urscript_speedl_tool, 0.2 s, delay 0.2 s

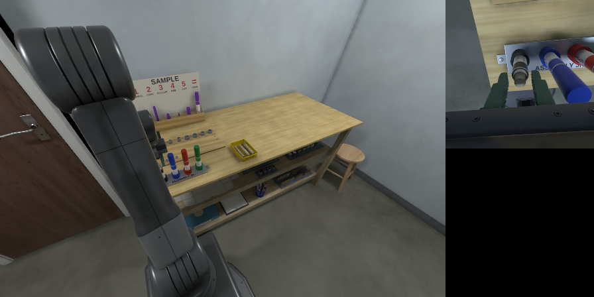R -292 529 505, 0 100 0, 90 0 44, 33. Base. Camera 1471, 0 65 76, 100 0 0

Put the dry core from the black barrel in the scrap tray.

speedl(in_tool([0.000, 0.000, 0.000, 0.00, 0.00, 0.00]), a=5)
rq_move(230)
set_base([0.000, 0.000, 0.00])
